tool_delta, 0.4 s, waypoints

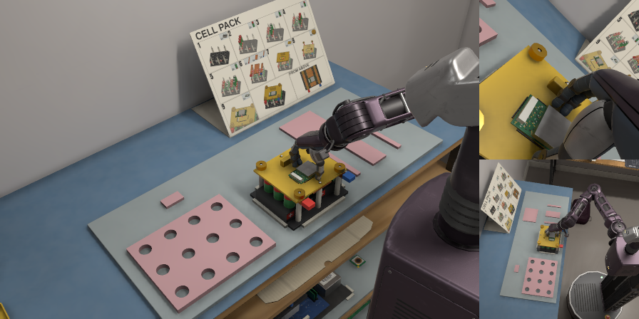R 118 743 839, -2 100 0, -64 -2 76, 50, tips 12 7 104, 20 70 106, 6 68 105, -8 32 53, -17 32 48. Base. Camera 1708, -3 65 76, 100 4 0

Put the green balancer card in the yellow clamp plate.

R501486486501499501499t500502500i500500500m499503500r500501502l500500502 B500500500
